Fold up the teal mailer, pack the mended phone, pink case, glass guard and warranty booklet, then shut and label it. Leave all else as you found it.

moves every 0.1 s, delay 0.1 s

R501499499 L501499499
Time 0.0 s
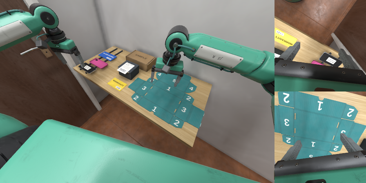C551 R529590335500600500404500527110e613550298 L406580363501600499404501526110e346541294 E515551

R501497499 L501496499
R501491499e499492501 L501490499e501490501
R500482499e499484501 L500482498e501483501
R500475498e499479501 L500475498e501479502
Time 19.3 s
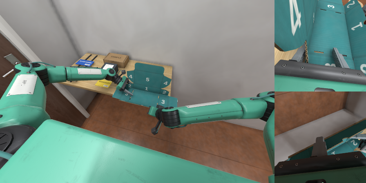C551 R518642321472580554411458517000e620576289 L488644367578558477471500404070e377571331 E515551

R541507489498497509500
R537505492498498508500
R523503496499499505500
hold
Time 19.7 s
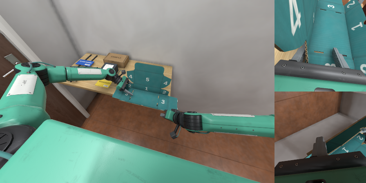C551 R535645317460577550416447514000e640573265 L488645367578559477471500404070e377571331 E515551

R500500500
hold
hold
Re501507496
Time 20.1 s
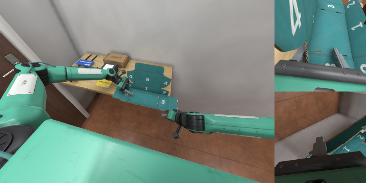C551 R536645316460576550417446514000e642573262 L488645367578559477471500404070e377571331 E515551

Re503518488
Re502525484
R500500500500500500500e501527483
Re500525484
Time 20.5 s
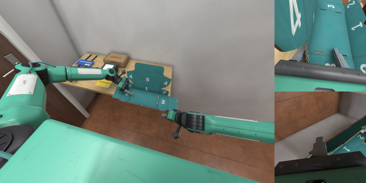C551 R536645317459577550417447514000e643579258 L488645367578559477471500404070e377571331 E515551

Re499524484
Re498525484
Re497525484
Re496525484
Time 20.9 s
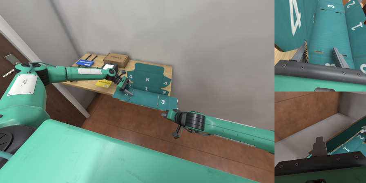C551 R536645317459577550417446514000e642590251 L488644367578559477471500404070e377571331 E515551

Re494525484
Re493525484
Re492525484
Re490526484
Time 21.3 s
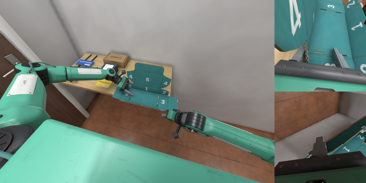C551 R536645317459577550417446514000e640601244 L488645367578559477471500404070e377571331 E515551

R501498503e492520488
R506492511500499500500e498505499
R510487519
R508484524
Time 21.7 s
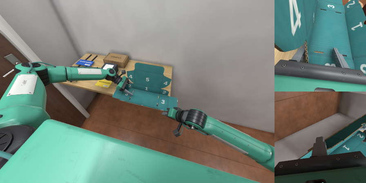C551 R537643320459576549417446514000e637608240 L488644367578559477471500404070e377571332 E515551

R502485525
R496486525
R489488523
R482490520
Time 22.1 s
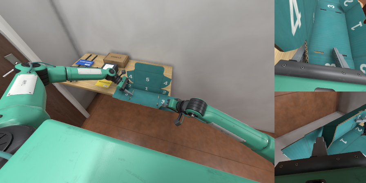C551 R538637330459577549417446514000e636605248 L488644367578559477471500404070e377571331 E515551

R476494515
R473499509
R472503503
R473507496
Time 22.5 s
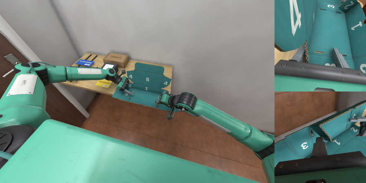C551 R527635336459577549417446514000e629609259 L488644367578559477471500404069e377571331 E515551

R477510491
R481512488
R487510489
R494505493
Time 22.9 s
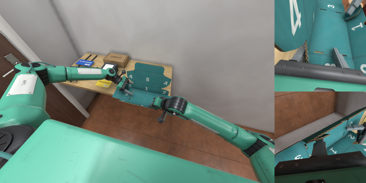C551 R518640333459577549417446514000e622614262 L488644367578559477471500404070e377571331 E515551

hold
R500501499
hold
hold
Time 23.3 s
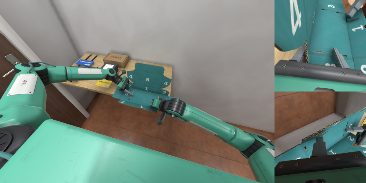C551 R517640332459576550417446514000e621616262 L488644367577559476471500404069e377571331 E515551

R503499501
R508495506
R518490511
R528488510
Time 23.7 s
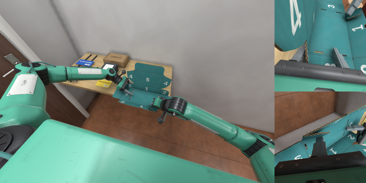C551 R519639334459576549417446514000e622615262 L488644367577559476471500404069e377571332 E515551

R536490504
R538496494
R538502491500500501500
R539503500500499504500
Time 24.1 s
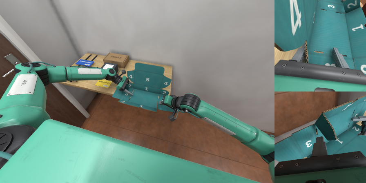C551 R534636334459576549417446514000e631607255 L488644367577559476471500404070e377571331 E515551

R539503514500498506500
R536504526499498506500
R532504535499498506500
R528505542500498507500
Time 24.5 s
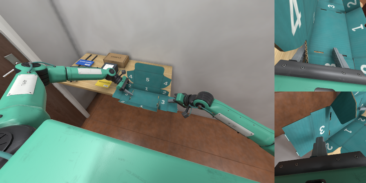C551 R551638341451573547421439512000e640600245 L488644367577559476471500404070e377571332 E515551

R522505544500499506500
R511505540500499505500
R498503532500499504500
R482501522
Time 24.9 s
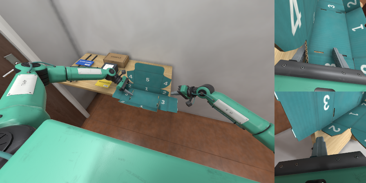C551 R558640359443568546427432510000e637600251 L488644367577559476471500404069e377571331 E515551

R475500510
R480499494
R488499482
R492500474
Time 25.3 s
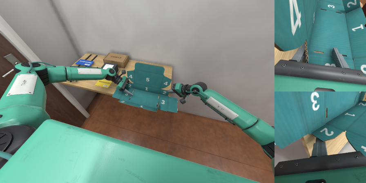C551 R550640361443568546427432510000e633602258 L488644366577559476471500404069e377571331 E515551

R488500473
R483500476
R477500482
R472500489
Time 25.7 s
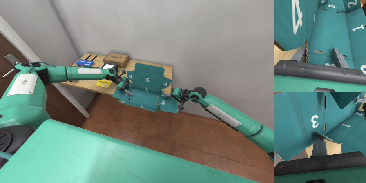C551 R544640351443568546427432510000e635603253 L488644366577559476470500405069e377571332 E515551

R470500496
R471500504501500499500
R474500512503501499500
R479500519505502498500
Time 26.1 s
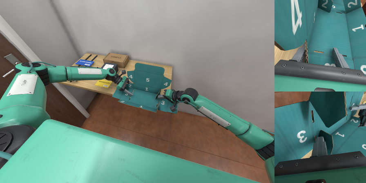C551 R532641351444568547427433510000e630607258 L488644366577559476470500405069e377571332 E515551

R484501523505502498500
R490501524504502498500
R495501520503501499500
R499500510
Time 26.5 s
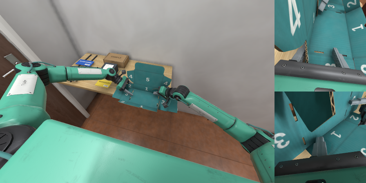C551 R526641360447566553425434508000e623611265 L488644367577559476471499404070e377571332 E515551

R501499503
hold
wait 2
R502500497
R504500489499500500500
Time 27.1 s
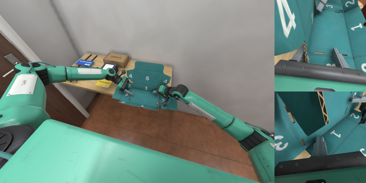C551 R526641362447566553425434507000e621611267 L488644367578559477472499404070e377571331 E515551

R509500479497499501500
R517499472495498503500
R524497472495499501500e520493476
R528493477497501494500e517492480
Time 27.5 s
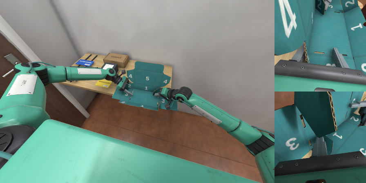C551 R530641354445567550426433509000e627610261 L488644367578558477472499404069e377571331 E515551

R527490481500503487500
R522487485503505481500
R513485488505507478510
R502484492506509477508
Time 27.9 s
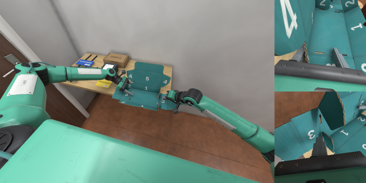C551 R541637345459575551417446512000e633605255 L488645367578559476471499404069e377571331 E515551

R493484495507509477517
R489483498507508476500
R488483498507508476532
R487483497508509477500e466491547
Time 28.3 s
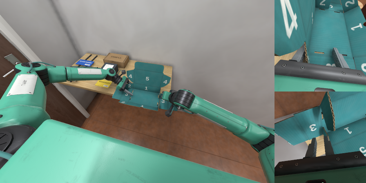C551 R540630343493578562405476520021e625605268 L488645367577559476471499404069e377571332 E515551

R489485497507507481500e471481543
R494491498503504489500
hold
R501500499500500500500
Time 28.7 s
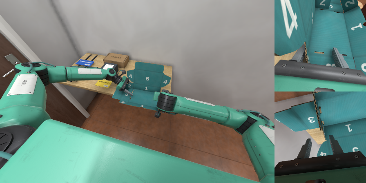C551 R536625342520571568404500529050e615600284 L488645367578559476471499404069e377571331 E515551

hold
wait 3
R501500500
hold
R500500500
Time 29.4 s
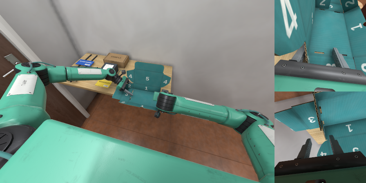C551 R536625342520571568404500529050e614600284 L488645367578559476471499404069e377571331 E515551

hold
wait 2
Re503486506
Re506470512
Re506461515
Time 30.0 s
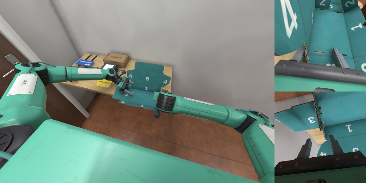C551 R535625342520571568404500529050e615598285 L488645367578559476471499404069e377571331 E515551

Re504460515
Re502458515
Re499458514
Re497458513
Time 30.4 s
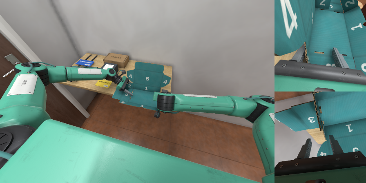C551 R535625342520570568404500529050e616581291 L488645367577559476471499404069e377571331 E515551

Re494456513
R500500499e491457512
Re490457511
Re486455510
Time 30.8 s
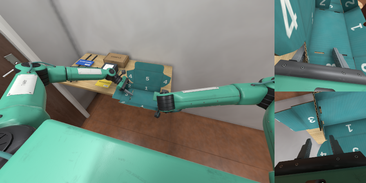C551 R535625342520570568404500528050e614562297 L488644367577559476471499404069e377571331 E515551

Re483455509
Re480457508
Re481461506
R501499500
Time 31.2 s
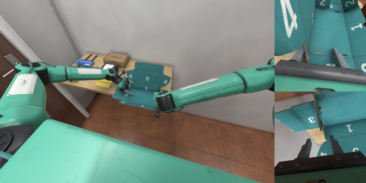C551 R535625342520570568404500528050e607543301 L488645367577559476471499404069e377571331 E515551

hold
hold
Re499498500
hold
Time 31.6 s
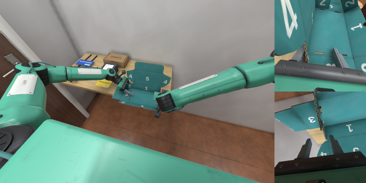C551 R536625342520570568404500528050e604538302 L488645367577559476471499404069e377571331 E515551

R499504498
R497516495500498500500
R496526494500497500510
R496530495
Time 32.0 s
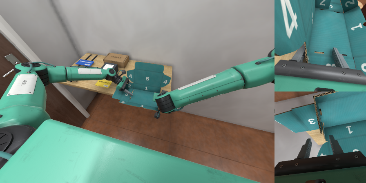C551 R535628341519570568404500527050e603539303 L488644367577559476471499404069e377571331 E515551

R497528497500499500508
R499525499
R500519503
R502509509
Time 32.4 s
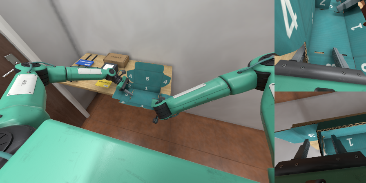C551 R533640340518570569403500525062e600549305 L488644366577559476471499404069e377571331 E515551

R504500513
R505498516
R505501517500500500500
R506502517
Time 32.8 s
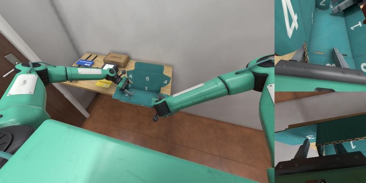C551 R534641345518571568403500525062e601549306 L488645367577559476471499404070e377571332 E515551

R506504516
R506506516
R505506513
R503505507
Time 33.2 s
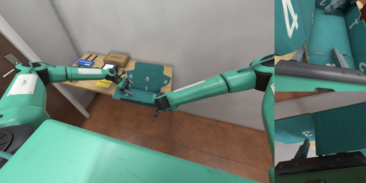C551 R536642352518572567403500525062e602548305 L488645367577559476471499404069e377571332 E515551

R502503502502500500469
hold
hold
hold
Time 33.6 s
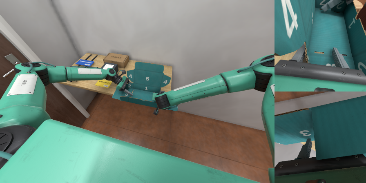C551 R537642354517572567403499526039e602548305 L488644367578559476471499404069e377571331 E515551

R501503499502499499469
R501505499
R501507499
R503508499
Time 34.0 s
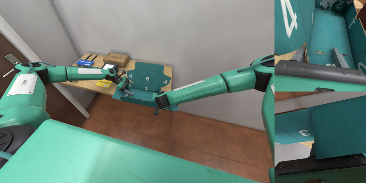C551 R536642354516572568403499524003e602548305 L488645367577559476471499404070e377571332 E515551

hold
R504508499
hold
L498509496
L497502497503499502500
L492494499503497502507
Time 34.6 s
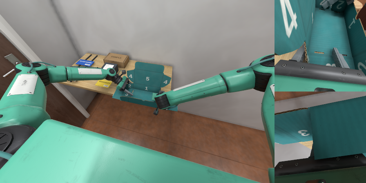C551 R536642354516572568403500524002e602548305 L488645367577559476471499404070e378571332 E515551

L482490504503497502500e488487493
R504508499501502499500 L473489509503498503500
R504508499 L469492513502500504500
L469495514504503503500
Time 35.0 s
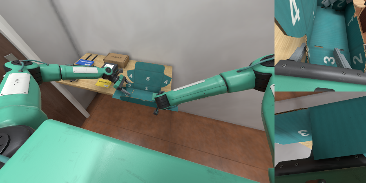C551 R536642354517572568403500524002e602548305 L481641368576562481475501403077e373567329 E515551

L475497515512507501500
L482498514519511500483
L488499515524514499500
L491499514526516498472e497502497
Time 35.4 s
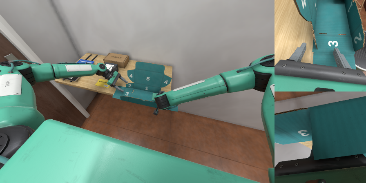C551 R536642354517572568403500525002e602548305 L470640375573566484465516408069e368566325 E515551

L492499514527517497500e497502497
L493498514527517498481
L497499512527517499500
L501500510527517499488
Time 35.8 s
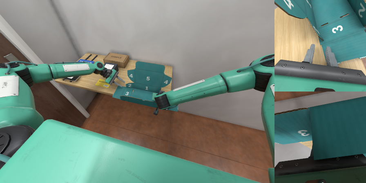C551 R536642354517572568403500525002e602548305 L466639381573568493446550432022e366566323 E515551

L506501509527517500500
L509502507526517501500
R503508499 L511502506526517501500
L515502505526518501490e506506504
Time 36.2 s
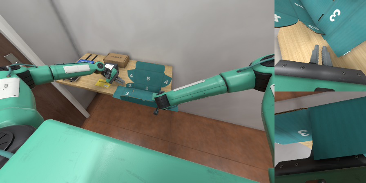C551 R536642354517572568403500525002e602548305 L468640385573569501434570473009e367569323 E515551

L522501500526518502500e509502508
L525501494523516502500
L518500486516512501500
L508499480510507501500
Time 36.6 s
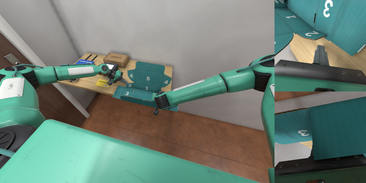C551 R536642354517572568403500525002e602548305 L476641385573568508431570518000e369571325 E515551

L499500474
L496500471
L501500470
L509500471
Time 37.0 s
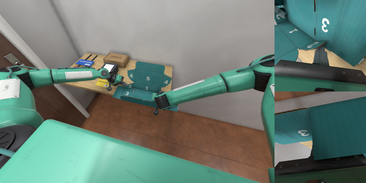C551 R536642354517572568403500525002e602548305 L476641375573568510432568529000e365570321 E515551

L517500475
L523500480e509496510
L528500487502500500500e516496516
L530500495503499500500e519499518
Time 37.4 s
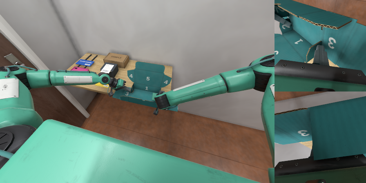C551 R536642354517572568403500525002e602548305 L483641365573568510432568529000e366568322 E515551

L530501503504498499500e522501519
L527501510505498499500
L522501515505498500500
L517501515504499500500
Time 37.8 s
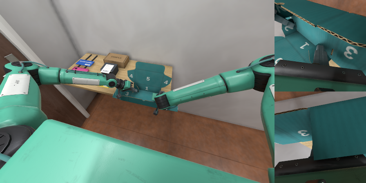C551 R536642354517572568403500525002e602549305 L494642366573567515432567531000e374569329 E515551

L509500509
hold
hold
L501499500500499500500
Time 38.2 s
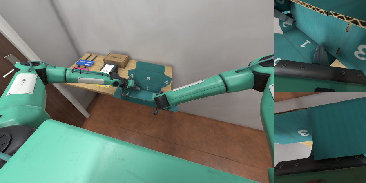C551 R536642354518572567403500526002e602549305 L499642369573566518432566533000e378570332 E515551

hold
L499500498500500500500
L492500491499501500500
L488500486498501500500
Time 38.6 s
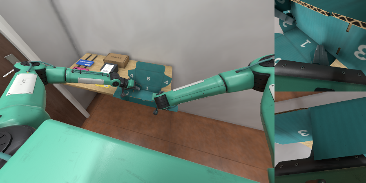C551 R536642354518572567403500526002e601549305 L498642369573566518432566533000e377570332 E515551

L492499490
hold
hold
hold
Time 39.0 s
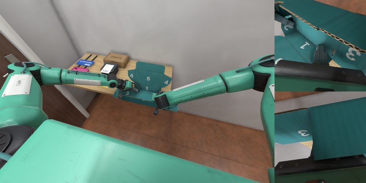C551 R536642354518572567403500526002e602549305 L495642366573566517432566532000e374569329 E515551

hold
L501500500
hold
L501500500
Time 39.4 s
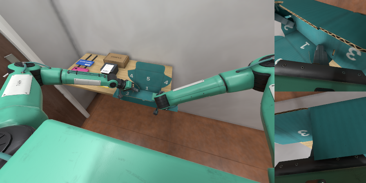C551 R536642354518572567403500526002e602549305 L495642366573566517432566532000e374569329 E515551

hold
hold
L484500495496501501500
L467500490493503502500
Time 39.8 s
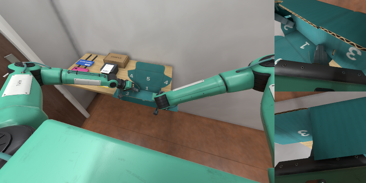C551 R536642354518572567403500526002e602549305 L495642366573566517432566532000e374569329 E515551

L457498490494503502500
L455497490495502504500
L455497487495502506500
L458498481495502507500
